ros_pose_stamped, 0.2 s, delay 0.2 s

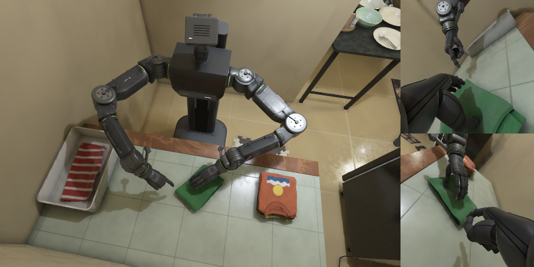R 582 -75 943, -1 -3 -100, 31 95 -3, 0, tips 28 66 79, 24 92 102, 4 34 54, -9 31 50, -19 31 46. L 518 95 893, 21 -28 -94, -57 75 -35, 73, tips 12 -14 104, 18 -98 100, 3 -101 103, -11 -99 99, -26 -92 83. Base. Camera 810 122 1909, -46 -7 -89, -18 98 2
right_pose: {position: {x: 0.5816, y: -0.0748, z: 0.9427}, orientation: {x: -0.156, y: -0.988, z: 0.013, w: 0.004}}
right_gripper: {position: 0.0000}
right_thumb: {thumb_x: 0.0279, thumb_y: 0.0658, thumb_z: 0.0792}
right_index: {index_x: 0.0241, index_y: 0.0924, index_z: 0.1019}
right_middle: {middle_x: 0.0045, middle_y: 0.0337, middle_z: 0.0540}
right_ring: {ring_x: -0.0085, ring_y: 0.0314, ring_z: 0.0497}
right_little: {little_x: -0.0188, little_y: 0.0312, little_z: 0.0456}
left_pose: {position: {x: 0.5178, y: 0.0952, z: 0.8927}, orientation: {x: -0.313, y: 0.933, z: -0.167, w: 0.055}}
left_gripper: {position: 0.0731}
left_thumb: {thumb_x: 0.0116, thumb_y: -0.0140, thumb_z: 0.1038}
left_index: {index_x: 0.0184, index_y: -0.0983, index_z: 0.0998}
left_middle: {middle_x: 0.0035, middle_y: -0.1011, middle_z: 0.1030}
left_ring: {ring_x: -0.0114, ring_y: -0.0993, ring_z: 0.0989}
left_little: {little_x: -0.0256, little_y: -0.0916, little_z: 0.0833}
base: {forward: 0.0000, left: 0.0000, turn_left: 0.000}

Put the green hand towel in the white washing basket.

right_pose: {position: {x: 0.5817, y: -0.0749, z: 0.9427}, orientation: {x: -0.156, y: -0.988, z: 0.014, w: 0.004}}
right_thumb: {thumb_x: 0.0275, thumb_y: 0.0663, thumb_z: 0.0795}
right_index: {index_x: 0.0240, index_y: 0.0919, index_z: 0.1019}
right_middle: {middle_x: 0.0044, middle_y: 0.0337, middle_z: 0.0540}
right_ring: {ring_x: -0.0086, ring_y: 0.0315, ring_z: 0.0496}
right_little: {little_x: -0.0186, little_y: 0.0312, little_z: 0.0456}
left_pose: {position: {x: 0.5134, y: 0.0956, z: 0.8924}, orientation: {x: -0.340, y: 0.924, z: -0.165, w: 0.059}}
left_gripper: {position: 0.0756}
left_thumb: {thumb_x: 0.0127, thumb_y: -0.0114, thumb_z: 0.1041}
left_index: {index_x: 0.0183, index_y: -0.0978, index_z: 0.1004}
left_middle: {middle_x: 0.0035, middle_y: -0.1013, middle_z: 0.1029}
left_ring: {ring_x: -0.0114, ring_y: -0.0994, ring_z: 0.0988}
left_little: {little_x: -0.0258, little_y: -0.0915, little_z: 0.0830}
